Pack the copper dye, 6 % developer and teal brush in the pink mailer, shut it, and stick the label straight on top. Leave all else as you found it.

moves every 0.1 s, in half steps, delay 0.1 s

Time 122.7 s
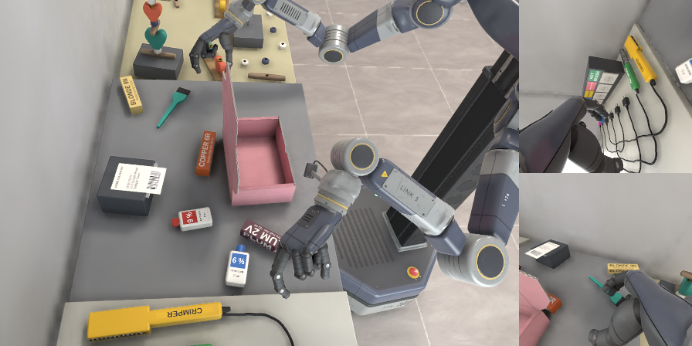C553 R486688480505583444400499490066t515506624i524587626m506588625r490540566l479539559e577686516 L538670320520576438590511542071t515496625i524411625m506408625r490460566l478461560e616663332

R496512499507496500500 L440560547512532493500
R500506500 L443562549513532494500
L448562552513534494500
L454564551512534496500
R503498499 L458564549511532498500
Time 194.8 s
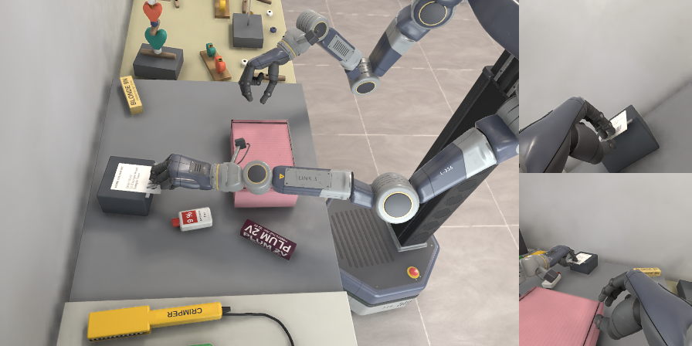C553 R516685450488577438402482496020t515529624i524565625m506564625r490540566l478539559e602704503 L461699391429571504571571496004t515467624i524448626m506447624r490460563l479461557e592678373

L500492500t501489497i498507497l501499498
L500486500t501488496i498508497m500503499r500499497l501499498
L500478500
L498468499501500503500t501490497i498509496m500504498r500499498l500500498
L497460501500500507500
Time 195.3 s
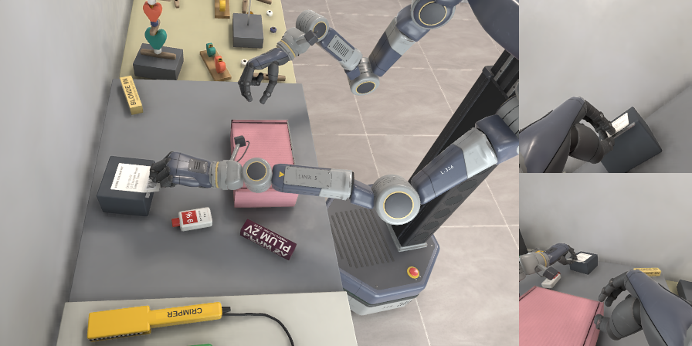C553 R516685450488577438402482496020t515529624i524565625m506564625r490540566l478539559e602704503 L461697391430571504571571496000t515463623i524449626m506448624r490460559l479459554e591676370

L497450501501500510500t501493498i497509496m500503499r499499498l500500498
L496446502501500513500
L502446504501500517500
L512450508499498516500i499506498r500499499l500499499
L531458508499496512500e522524493
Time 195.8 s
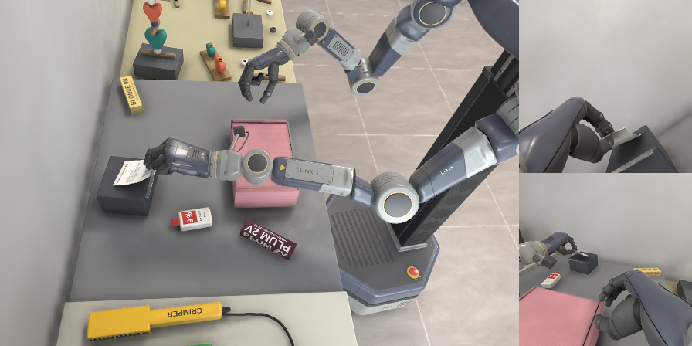C553 R516685450488577438402482496020t515529624i524565625m506564625r490540566l478539559e602704503 L459684391422563504563578497000t515461623i523451625m506448624r490458557l479459552e591677373

L552468515501496510500e534528474
L574480523501494506500i498507497m500504498r500499499e548538472
L590488531501494503500e553542478
L595494534500494500500e558544488
L595494534500494500500e558544500
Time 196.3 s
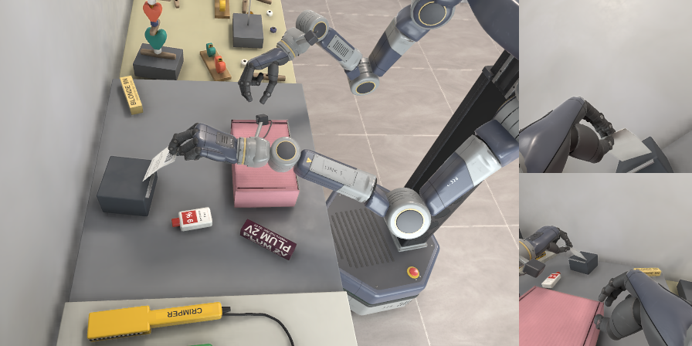C553 R516685450488577438402482496020t515529624i524565625m506564625r490540566l478539559e602704503 L472677396418557501557582499000t515462623i524452625m506448624r490457556l478458551e603686367

L595496534500494500500
L595496534500494500500
L597496535499494497500
L595496534498494499500
L594500536500494500500
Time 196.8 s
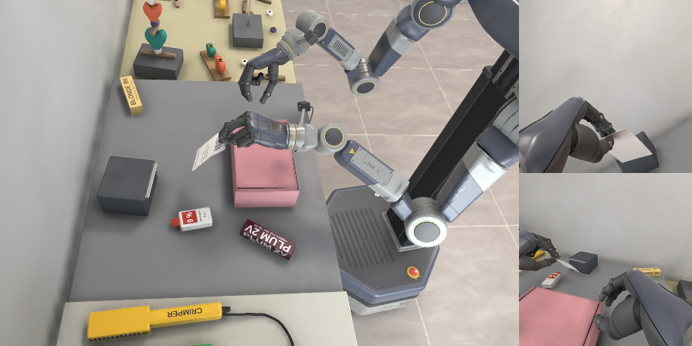C553 R516685450488577438402482496020t515529624i524565625m506564625r490540566l478539559e602704503 L498675405418557496557582503000t515462623i524452625m507448624r490457556l478458551e620699371

L591504537e564528530
L579506536498498499500
L565506532
L547508524
L529506514
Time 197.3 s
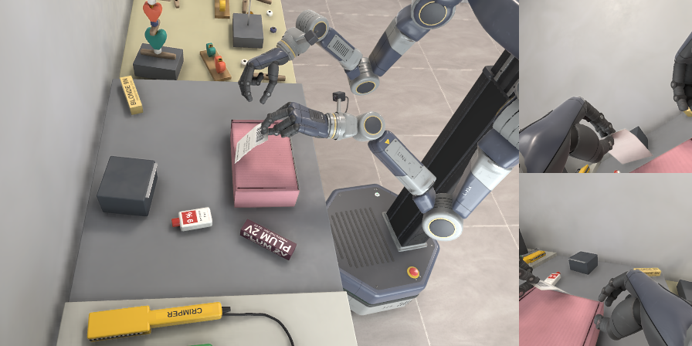C553 R516685450488577438402482496020t515529624i524565625m506564625r490540566l478539559e602704503 L523676415418557493557582505000t515462623i524452625m507448624r490457556l478458551e637706380

L513502506
hold
hold
L503502499504496501500
L504504501509492501500
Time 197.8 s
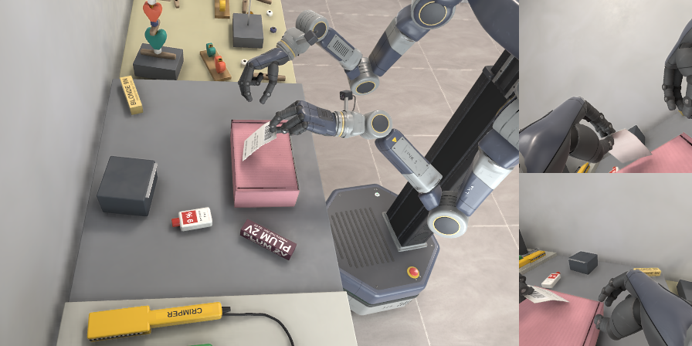C553 R516685450488577438402482496020t515529624i524565625m506564625r490540566l478539559e602704503 L527676417418557493557582505000t515462623i524452625m507448624r490457556l478458551e640707382

L503508502512486501500
L502510501516482501500
L503516502516484501500
L506522502512488501500
L512524501506492502500t502492498
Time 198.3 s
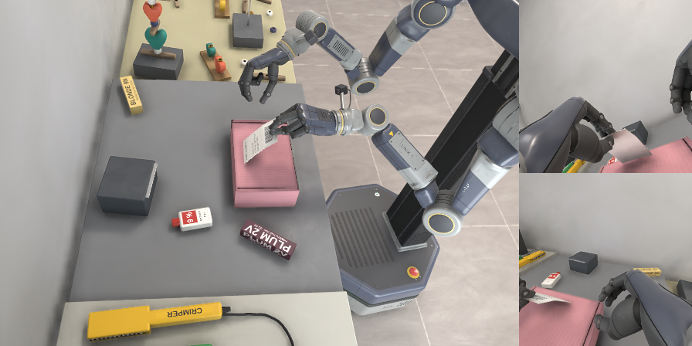C553 R516685450488577438402482496020t515529624i524565625m506564625r490540566l478539559e602704503 L527679417419558490555581522000t515462623i524452625m507448624r490457556l478458551e638707383

R504500498 L518528502
R503502488502496501500 L521528502
R501504474504492501500 L522528500
R498508456509488501500 L521530502
R498514441512484501500 L518530502
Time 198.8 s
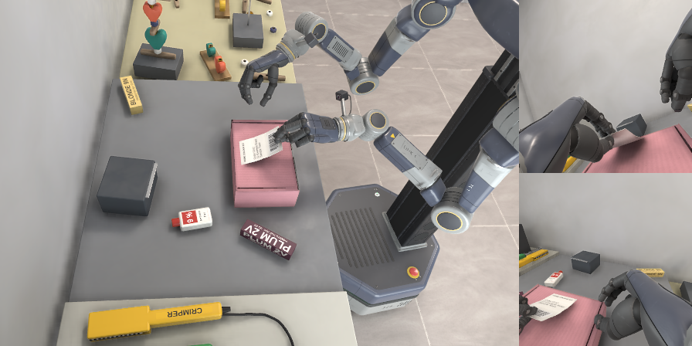C553 R516686448490578439402482492020t515529624i524565625m506564625r490540566l478539559e601703503 L532687418419558488554580526000t515462623i524452625m507448624r490457556l478458551e646708386

R501516431514482500500 L514530500
R501516426512482501500 L513528499
R504518426509488501500 L510520499
R506520430504494501500e477490487 L507512500
R508520438502496501500 L504506501
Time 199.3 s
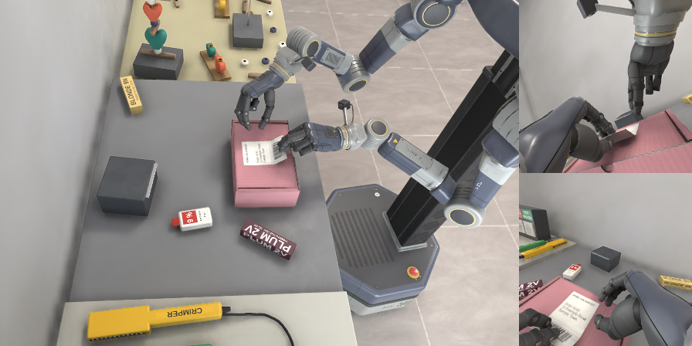C553 R516691429499585447404483476020t515529624i524565625m506564625r490540566l478539559e592700500 L535695418419558488554580526000t515462623i524452625m507448624r490457556l478458551e655708390

R509522451
R507522468500500500500
R504520486
R503516495
R501510498
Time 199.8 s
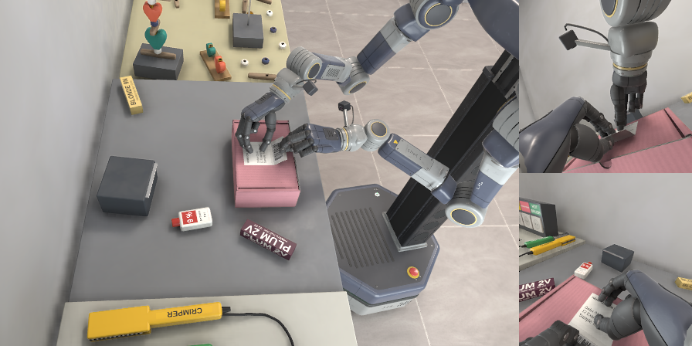C553 R517696418500585448405484474020t515529624i524565625m506564625r490540566l478539559e591700497 L535696418419558488554580526000t515462623i524452625m507448624r490457556l478458551e656708391

R503510499
Rt498499500 Lt503491497i497507497m499505498
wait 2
Rt497499501 Lt502496499i499504499m500502499
Rt498501500i500499500m500499500 L503498499t501500500i501500500m501500500
Rt499506499i499497499m500497499r500500498l501501498 Lt500502500i501499500m500498500
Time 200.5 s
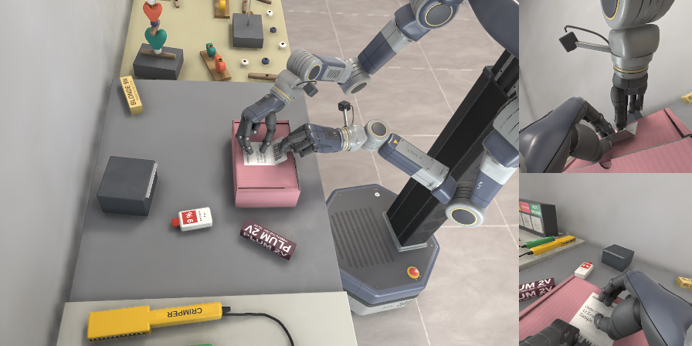C553 R517697417499585447405483474020t516530624i524565625m506565625r490540566l478539559e591700497 L535696418419558488554580526000t515462623i523452625m506448625r490457556l478458551e656708391

Rt499507498i499496499m500496499r500500497 Lt500503500i501497500m500497500
R501508498t499505499l501501497 Lt500504500i500496500m500496500
Rt499500500i500499500m499498500r500500497 Lt500508500i501488500m500491500r500501502l500501501
Rt499493502i501503501m499502501r500500502l500500502 Lt500509500i500489500m500492500r500503503l501503503
Rl500499503 Lt501509500i500490500r500502506l501502505
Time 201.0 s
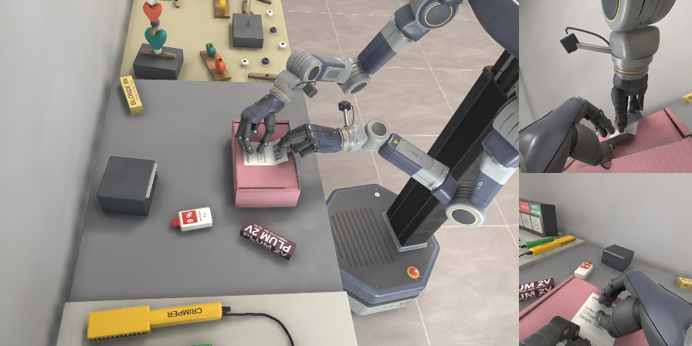C553 R517697417499585447405483474011t516536623i523561624m507563624r491540563l479540556e591700497 L535696418419558488554580526006t514467624i524447625m507443625r490457556l478458551e656708391

Rm500503502r500500502 Lt501507501m500497501r500501504
Rt499493501r499500501 Lt502505501r500500503l500500502
Rt499493501 L502498501r500500502l500500503
Rt499492501m500503502 L502498501r500500502
Rt498493501m500504502 L503496502r500500502l500500503
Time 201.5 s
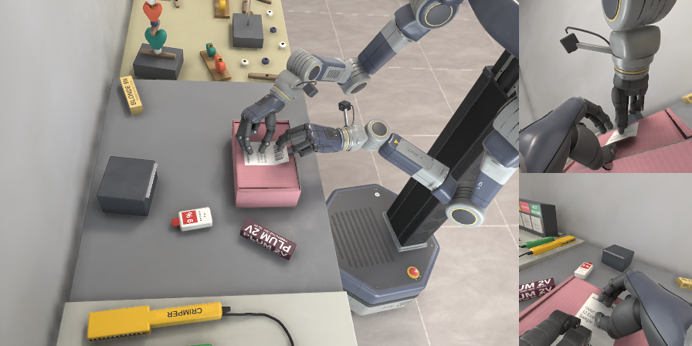C553 R517697417499585447405483474016t516532624i524564625m506563624r490540566l479539559e591700497 L535695418419558488554580526022t515474624i524437625m507437626r490460562l478461557e656708391

Rt498493501 L504496501t502503501r500500502
L509494501r500500502
Rt498494502m500504502 L516492501r500500502l501500501
Rt497495502m500504502 L525492502t501500501
L531492501t500498500
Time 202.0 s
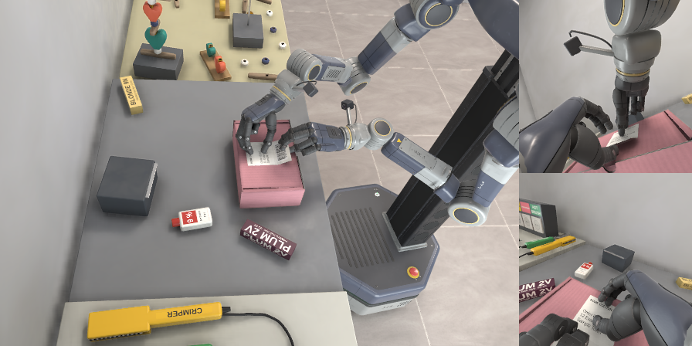C553 R518697417499585447405483474025t518525625i524564625m506565626r490540566l479539559e591700497 L538694418419558488554580526025t516477625i524437625m507437626r490460565l479461559e658708392

Rt494501500 L537486496
Rt492505499m500498499 L544478484t499497499
Rt491507498m500497498 L543476461499504497500t499496499
Rt491506498m500496498 L532476437498510496500t499495500
Rt491504499 L519478431495512497500t499496500
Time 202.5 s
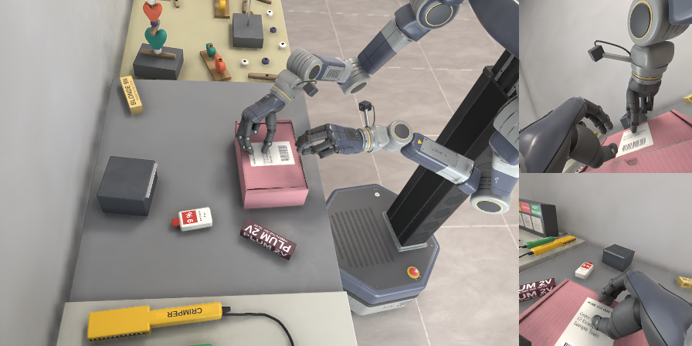C553 R518697417500585447405483474022t517528625i524564625m506566626r490540566l479539559e591700497 L547690412420559490555580524021t515474625i524437625m507437626r490460566l479461559e673704399

L508482438495514497500t500497500
Rt492502499 L501486445495514497500
L497486447495512497500
R502508501t494497500 L496486449494512494500
R502506501t494496500 L497488450494512494500
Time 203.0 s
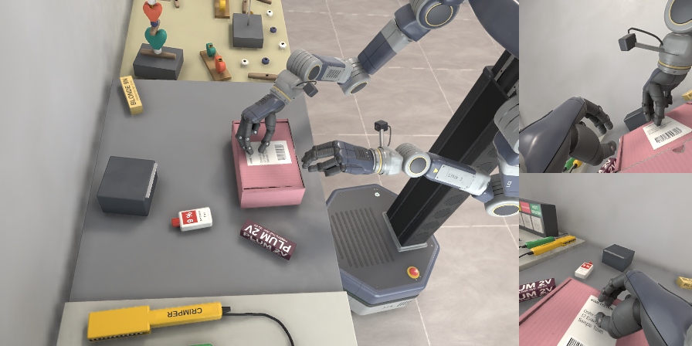C553 R517697417499585447405483474016t514533623i524564625m506564625r490540566l479539559e591700497 L549685396421561497560579513018t515470625i524437625m507437626r490460566l479461559e678702396

R501504503t494495500 L496488452495512497500
R501502503t495494501 L496490449495512497500
R503498502 L497488447495512497500
R508492503t497494501 L496486445496514495500
R511490502t498495501 L496486442494514494500
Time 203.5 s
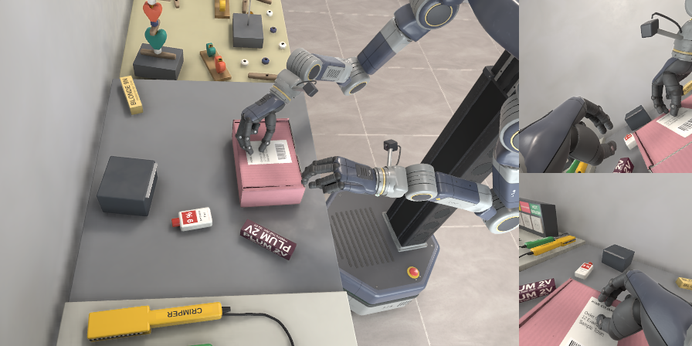C553 R517697417499585448405483474018t512531624i524564625m506564625r490540566l479539559e591700497 L547683384423564503564577503018t515470625i524437625m507437626r490460566l479461559e673704385

R522488500t502498501 L498486448495512497500e435518541
R542490499t504502500 L499488458496510499500e432514548
R552496498500502500500t505503500 L501490474496506499500
R551498496
R538506497 L503500499500500500500
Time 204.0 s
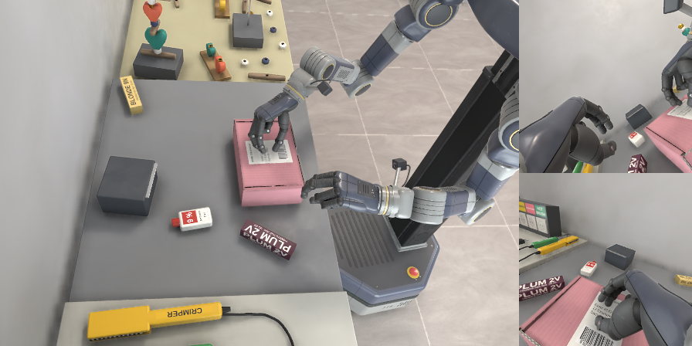C553 R527695417499585448405484475021t514528625i524564625m506564625r490540566l479539559e595702497 L546680372426567509566574492018t515470625i524437625m507437626r490460566l479461559e658708393

R520514499
R507516500
R502512501
R502508501
R502506501
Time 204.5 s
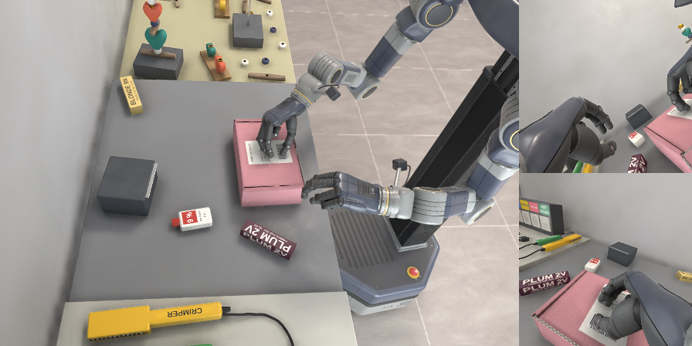C553 R531697416499585448405483475019t516530624i524564625m506564625r490540566l479539559e600704497 L546680372426567509566574492018t515470625i524437625m507437626r490460566l479461559e657708393

hold
Rt498498500
Rt497497500i500501500m500501500 Li500499501m500499500
R500500500t497487500i500510500m500511500 Lt500509500i500491501m500491500
R502494501t497476500i500518500m499518500 Lt500517500i500482501m500483500
R503480507500502500500t497470499i500519500m500522500 Lt500521500i500480500m499481500
R504468515498506499500t498473498i500513500m500513500 Lm500486499
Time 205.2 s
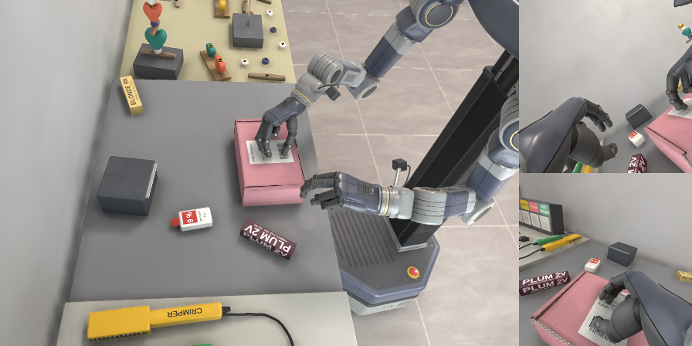C553 R530697416499585448405484475028t516526624i524569625m506570625r490540566l479539559e600704497 L546680372426567509566574492026t515474625i524433626m507432626r490460566l479461559e657708393

R506462535494514498500t500492499m500505500
R507462558491522496500t501504501 Lm500497500
R509466573489528495500t502509501 L502498501
R510468579487530494500
R509470583486532493500
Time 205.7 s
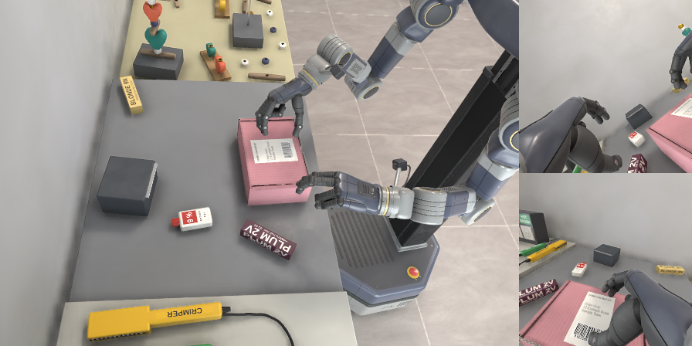C553 R532688428493582443401485492066t514505624i524585625m506586625r490540566l479539559e603705498 L546680372426567509566574492062t515492625i524415626m506415625r490460566l479461559e657708393

R509470583486532493500
R511470582488532492500
R511470582488532492500
R511470582487530494500
R511472577487530494500
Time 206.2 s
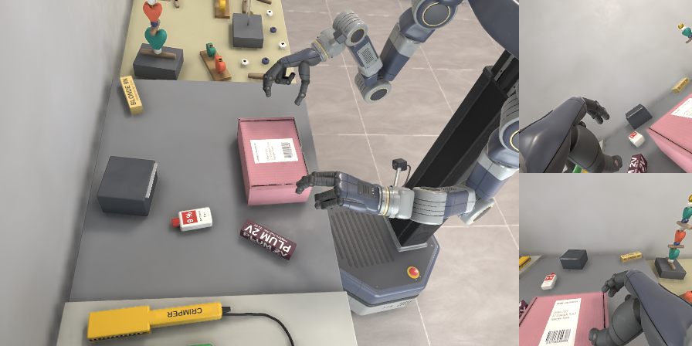C553 R534679451479575437403493524063t515508624i524585625m506586625r490540566l479539559e611707498 L546680372426567509566574492062t515492625i524415626m506414626r490460566l479461559e657708393

R509478562492524494500
R506484542495516497500
R502490523497508498500
R502496508
hold
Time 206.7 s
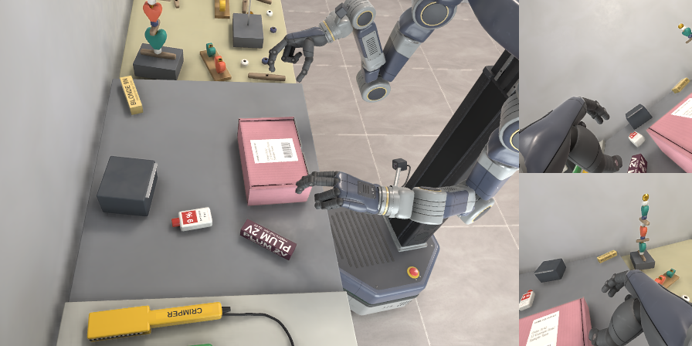C553 R535674465470571436409499542063t515508624i524585625m506586625r490540566l479539559e611706499 L546680372426567509566574492062t515492625i524415626m506414626r490460566l479461559e657708393

hold
hold
R500502493502496501500
R498506482503490502500
R495512468506482502500
R491516456509476501500e484496509
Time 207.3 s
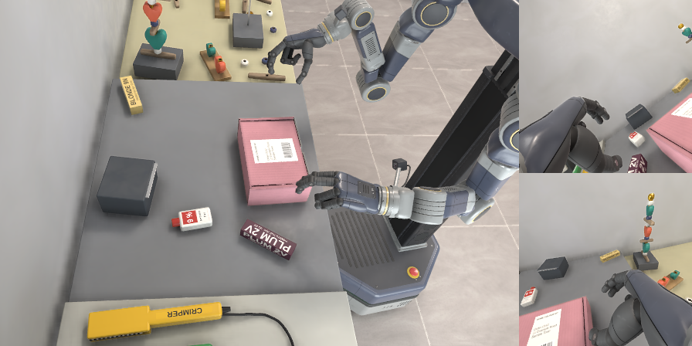C553 R534675462473572436407498538063t515508624i524585625m506586625r490540566l479539559e611706499 L546680372426567509566574492062t515492625i524415626m506414626r490460566l479461559e657708393

R488518449509472501500e479494510
R488518446511468502500e478494504
R489520445511468502500
R489520445511468502500
R489520445511468502500
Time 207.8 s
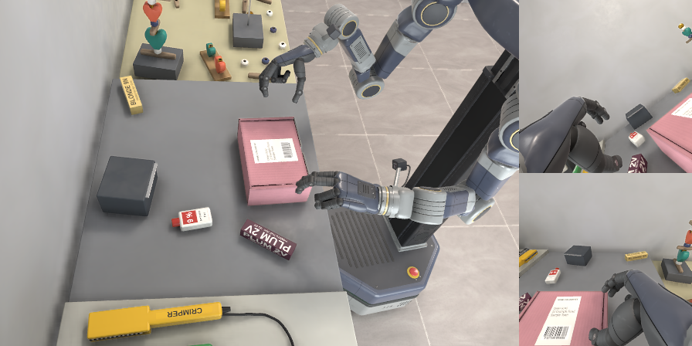C553 R531681448490578438401495510063t515508624i524585625m506586625r490540566l479539559e605705500 L546680372426567509566574492062t515492625i524415626m506414626r490460566l479461559e657708393

R488518442511468502500
R490520443511470502500
R491522441509472504500
R496526437508476503500
R500530435506484502500
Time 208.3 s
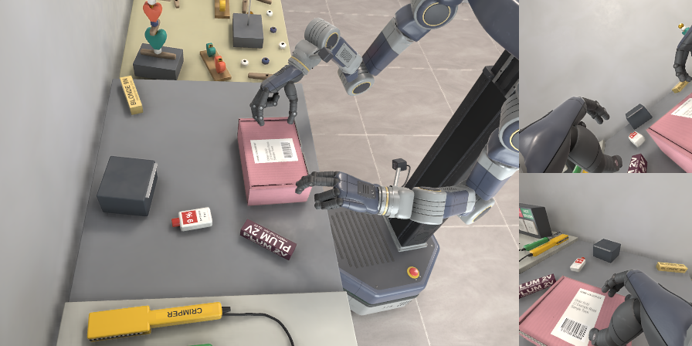C553 R529687431506584446402493480063t515508624i524585625m506586625r490540566l479539559e596702500 L546680372426567509566574492062t515492625i524415626m506414626r490460566l479461559e657708393

R506534441502492501500
R508534452
R507530471
R505522489
R503516499500500500500
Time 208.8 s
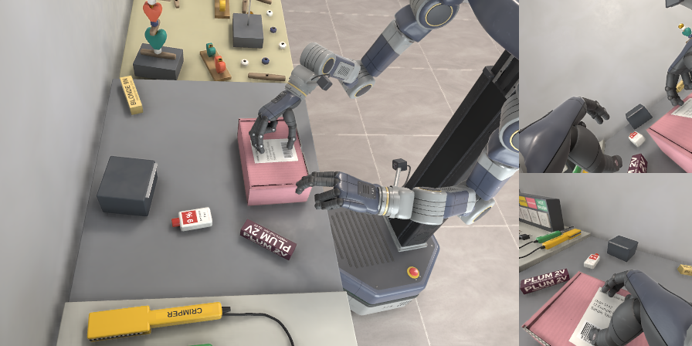C553 R530696419509585448404494474063t515508624i524585625m506585625r490540566l479539559e595702497 L546680372426567509566574492062t515492625i524415626m506414626r490460566l479461559e657708393

R499508502
R501506503
hold
hold
R502498501m499501501
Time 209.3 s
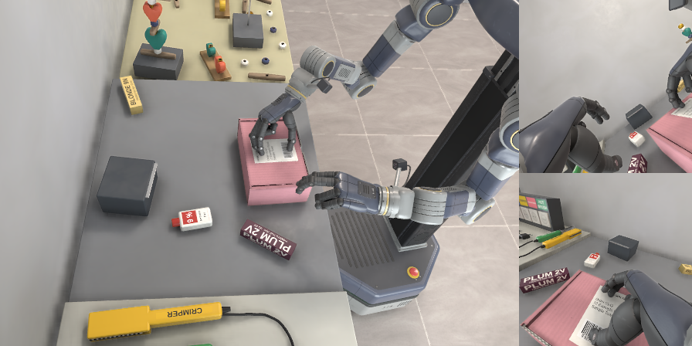C553 R530697419508585448404493474062t515508624i524585625m507585625r490540566l479539559e597702497 L546680372426567509566574492062t515492625i524415626m506414626r490460566l479461559e657708393

R502488504
R503472514498504499500
R503460528496510499500
R506458557492518497500
R508460582491524496500
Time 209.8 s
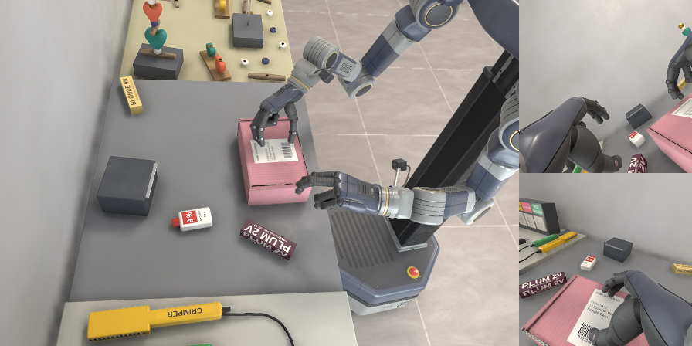C553 R530691423506584446402493479063t515508624i524585625m506586626r490540566l479539559e596702497 L546680372426567509566574492062t515492625i524415626m506414626r490460566l479461559e657708393

R508460597488528497500
R510462600486530496500
R511464603486532496500e531508516
R509464602488532497500
R509464598488530497500
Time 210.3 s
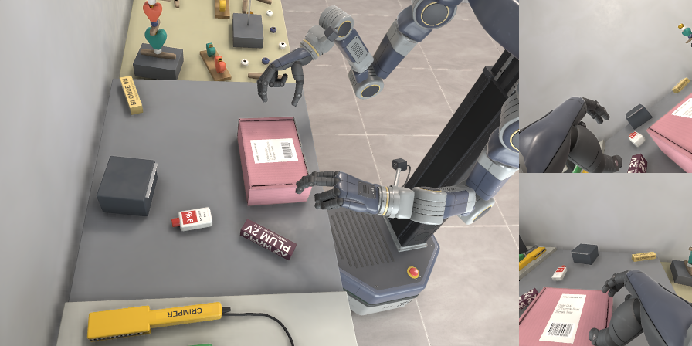C553 R531681447493577437400496505063t515508624i524585625m506586626r490540566l479539559e605705500 L546680372426567509566574492062t515492625i524415626m506414626r490460566l479461559e657708393

R509468590488528497500
R507476569491522496500
R504484544494514498500
R503490521
hold
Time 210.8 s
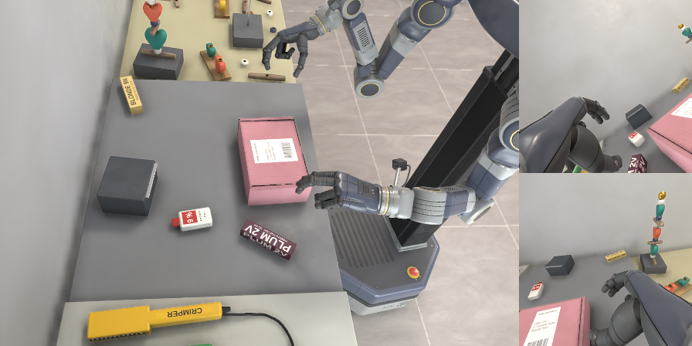C553 R532673468479571432404500529063t515508624i524585625m506586626r490540566l479539559e607705502 L546680372426567509566574492062t515492625i524415626m506414626r490460566l479461559e657708393

R501498498500500500500
R501500498
hold
hold
hold
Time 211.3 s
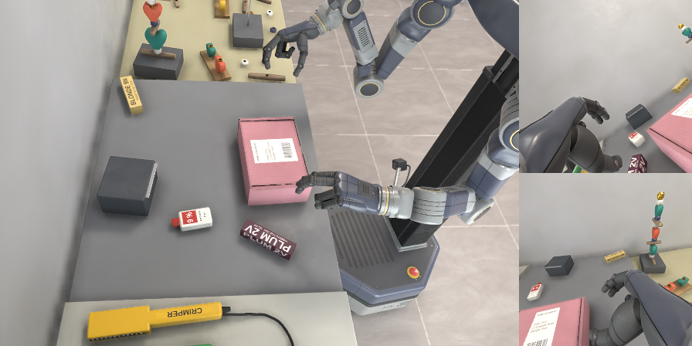C553 R532673468479571432404500529063t515508624i524585625m506586626r490540566l479539559e607705502 L546680372426567509566574492062t515492625i524415626m506414626r490460566l479461559e657708393

hold
hold
hold
hold
hold
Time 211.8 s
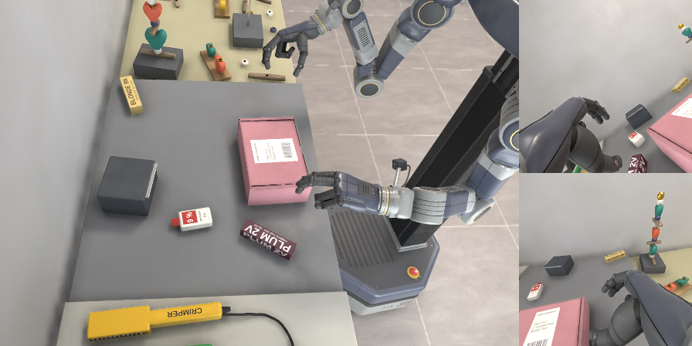C553 R532673468479571432404500529063t515508624i524585625m506586626r490540566l479539559e607705502 L546680372426567509566574492062t515492625i524415626m506414626r490460566l479461559e657708393

done
